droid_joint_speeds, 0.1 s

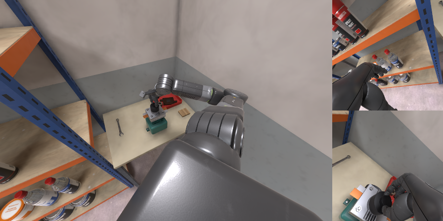R joints -23 66 23 127 42 -78 52, 354 -447 243, 0 0 -100, 90 -44 0, 9, tips 10 30 123, 18 64 126, 7 44 63, -10 41 57, -22 41 52. L joints -11 6 -3 136 5 -87 3, 329 198 142, 0 0 -100, -100 8 0, 96, tips 15 12 123, 21 -106 124, 4 -106 125, -13 -107 122, -28 -104 102. Torso joints 385. Base. Head -58 47. Camera 32 -70 716, 36 -57 -74, -85 -53 0

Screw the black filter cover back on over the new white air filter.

[1.09, 0.09, -1.16, -0.04, -0.28, -0.93, 1.31, 1.00, 0.011, 0.003, -0.012, 0.000, 0.000, 0.000, 0.000, 0.000, 0.000, 0.000, 0.000, 0.000, -0.004, 0.011, -0.010, -0.01, 0.00, 0.00, 0.01, -0.01, 0.00, 0.00, 0.00, 0.000, 0.000, 0.000, 0.000, 0.000, 0.000, 0.000, 0.000, 0.000, 0.000, 0.000, 0.000, 0.000, 0.000, 0.000, 0.000, 0.000, 0.000, 0.00, 0.00, 0.00]
